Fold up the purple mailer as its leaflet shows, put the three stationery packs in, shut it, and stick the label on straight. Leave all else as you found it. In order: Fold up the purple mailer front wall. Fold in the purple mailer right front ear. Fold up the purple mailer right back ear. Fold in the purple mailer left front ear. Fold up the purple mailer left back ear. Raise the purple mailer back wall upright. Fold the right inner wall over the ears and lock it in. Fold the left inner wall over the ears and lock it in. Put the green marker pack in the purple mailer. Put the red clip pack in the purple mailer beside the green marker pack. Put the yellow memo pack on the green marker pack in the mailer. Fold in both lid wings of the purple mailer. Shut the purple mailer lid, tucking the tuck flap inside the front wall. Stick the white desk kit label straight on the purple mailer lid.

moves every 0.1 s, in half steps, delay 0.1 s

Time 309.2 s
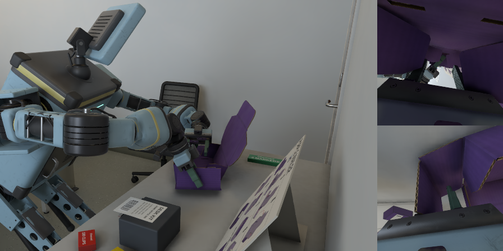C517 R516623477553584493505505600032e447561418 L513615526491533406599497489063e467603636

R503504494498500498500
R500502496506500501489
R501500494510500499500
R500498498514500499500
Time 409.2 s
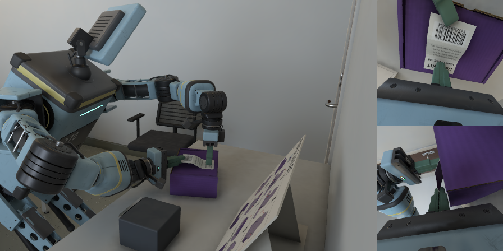C517 R502607496580500559500600500000e430573400 L523612494500600500510500599000e483559561

hold
hold
R498500500500500500510 L500510500
R496500500
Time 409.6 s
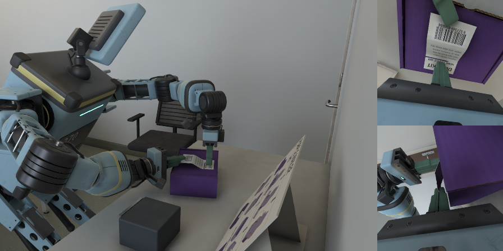C517 R501607496580500559500600500007e430573400 L523612494500600500510500599000e483559561

R478500500 L500508500
R456504498
R446506497502498502500
R450510498
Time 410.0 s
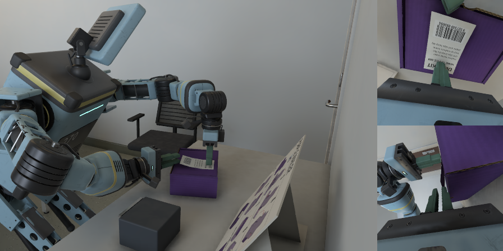C517 R494607496580500560500600500010e427574398 L523612494500600500510500599000e483559561

R470522499
R490534503
R507532509
R517520512 L498508500
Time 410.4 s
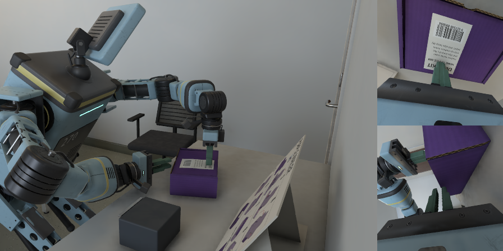C517 R490613497580500560500600500010e427578398 L523612494500600500510500599000e483559561

R513508507 L484508503
R504504502 L465510505
L453510504500502502500
L451508504
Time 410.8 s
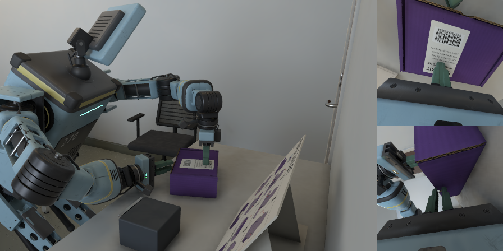C517 R491614498580500560500600500010e428579399 L518612495502600499510500599000e484558566

L453508504
L455508506e506494519
L455508506e505494516
L453508506e505494516
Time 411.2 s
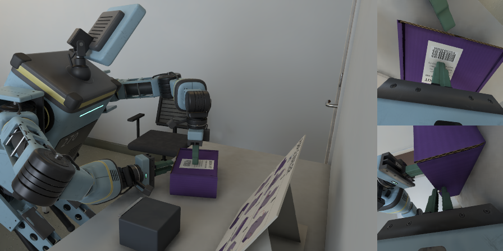C517 R492614498580500560500600500010e428579399 L509613496501600499511501599000e486557571

L455508504
R502500500 L459508505
L474508504
hold
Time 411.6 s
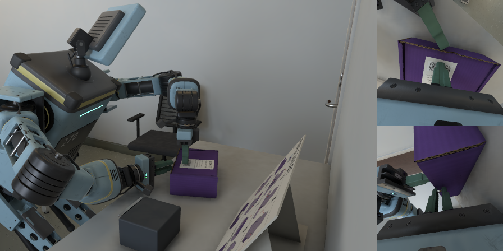C517 R492614498580500560500600500010e428579399 L501613497501600499511501599000e486556573

hold
hold
R491486489500498500505 L499482508502500502510
R480468480500496500523 L500456518502500502526
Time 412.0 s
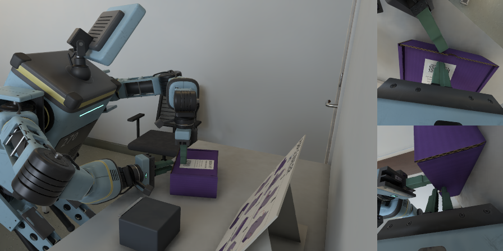C517 R491613497580500561500600500015e427578398 L501612498500600500511500599003e486555574

R476442480500494500500 L504440543
R482422480500492500523 L504442567500500500530
R487420469498486500500 L507444583e499466578
R490430457500482500523 L507446581500500500530
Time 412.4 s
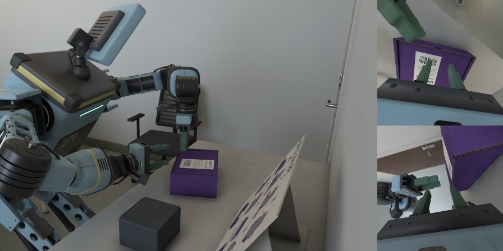C517 R487598492575500566500600500052e415569391 L502599510500600500511500599047e486549586

R489448459500484500500 L505458563
R493466467500488500500 L502470544500500502500
R496472472500490500500 L503476536
R496472474500490500500 L505476537
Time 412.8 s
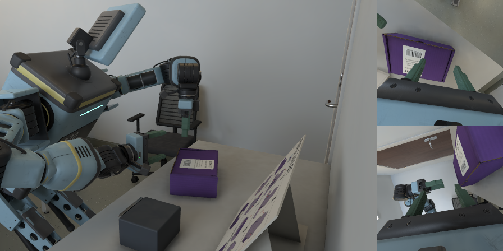C517 R485589484568500573500600500070e401569386 L503592522500600499511501599070e485546597

R498478478 L502480528
R499490486500498500500 L501490514
R500498496
hold
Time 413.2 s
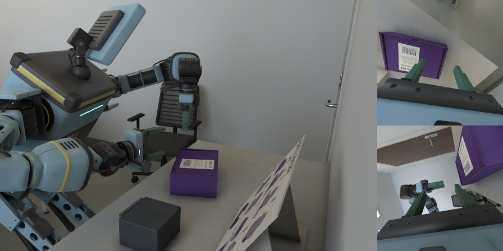C517 R485586481566500575500600500070e397571385 L503589526500600499511501599070e485545600

hold
hold
hold
hold
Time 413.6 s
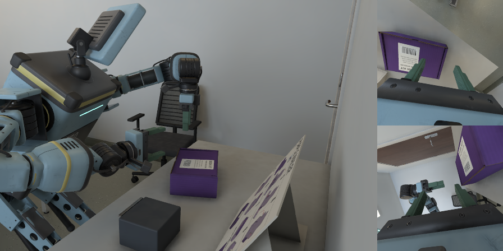C517 R485586481566500575500600500070e397571385 L503589526500600499511501599070e485545600

hold
hold
hold
hold
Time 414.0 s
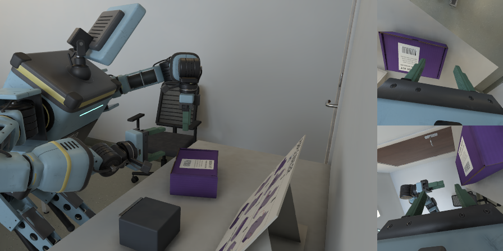C517 R485586481566500575500600500070e397571385 L503589526500600499511501599070e485545600

done
